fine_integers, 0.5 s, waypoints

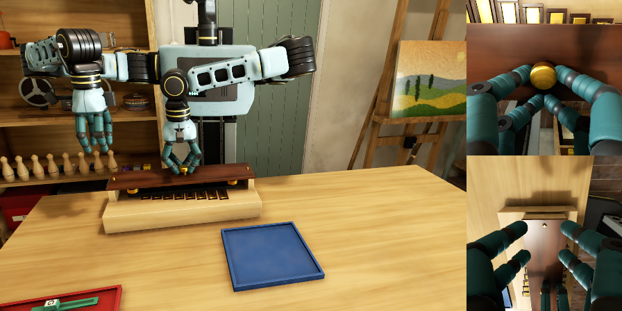R 434 -253 192, 0 0 -100, -99 -15 0, 33, tips 19 -25 131, 19 25 131, -19 25 131, -19 -24 131. L 386 -63 105, 0 2 -100, 14 -99 -2, 18, tips 19 16 130, 19 -18 130, -19 -5 130, -19 5 130. Base. Camera 1083 46 442, -92 4 -40, 4 100 1
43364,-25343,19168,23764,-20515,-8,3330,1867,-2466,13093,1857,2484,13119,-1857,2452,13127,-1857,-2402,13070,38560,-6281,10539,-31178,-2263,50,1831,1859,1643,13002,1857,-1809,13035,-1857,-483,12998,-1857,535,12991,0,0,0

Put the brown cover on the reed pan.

43361,-25253,19167,23707,-20564,-8,3394,1804,-2472,13113,1857,2513,13113,-1857,2395,13129,-1857,-2422,13043,38560,-6281,11339,-31129,-2266,50,4777,1858,3629,13038,1857,-3682,13059,-1857,-2981,13099,-1857,2998,13089,6,13,8
